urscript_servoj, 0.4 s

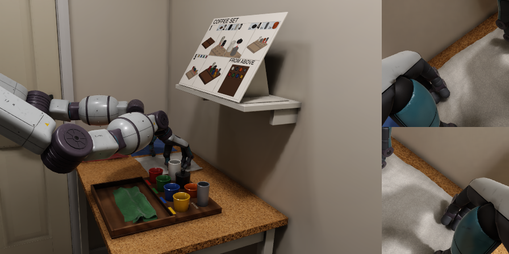R joints 62 18 -48 65 22 -61 37, 903 -116 30, 1 0 -100, 100 -3 1, 48, tips 21 24 153, 30 92 155, 6 92 155. L joints 63 13 -44 57 29 -56 18, 923 74 29, 1 -1 -100, -98 19 -1, 48, tips 21 -24 153, 30 -92 155, 6 -92 154. Torso joints 537. Base. Camera 190 -1264 570, 55 80 -26, 83 -56 4
servoj([1.0824, 0.3173, -0.8366, 1.1286, 0.3893, -1.0655, 0.6511]) # right
rq_move(152) # right
set_thumb([0.021, 0.024, 0.153]) # right
set_index([0.030, 0.092, 0.155]) # right
set_middle([0.006, 0.092, 0.155]) # right
servoj([1.1080, 0.2284, -0.7675, 0.9956, 0.4996, -0.9705, 0.3224]) # left
rq_move(153) # left
set_thumb([0.021, -0.024, 0.153]) # left
set_index([0.030, -0.092, 0.155]) # left
set_middle([0.006, -0.092, 0.154]) # left
set_torso([0.537])
set_base([0.000, 0.000, 0.0000])

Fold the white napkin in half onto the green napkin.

servoj([1.0767, 0.3116, -0.8373, 1.1109, 0.3822, -1.0456, 0.6509]) # right
servoj([1.1084, 0.2268, -0.7803, 0.9745, 0.5037, -0.9458, 0.3239]) # left
rq_move(152) # left
set_index([0.030, -0.093, 0.155]) # left
set_base([0.000, 0.000, 0.0001])
